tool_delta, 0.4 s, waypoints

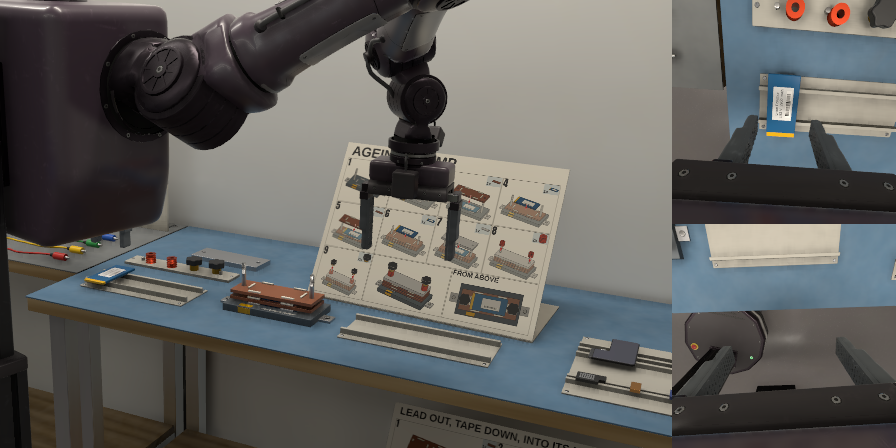R 114 346 1155, 0 100 0, 94 0 -34, 110. L -401 462 1521, 1 100 1, 91 0 -41, 55. Base. Camera 549, 1 27 96, 100 -4 0

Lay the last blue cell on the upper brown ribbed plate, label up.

R500500500 L497498562500499498500 B500500500
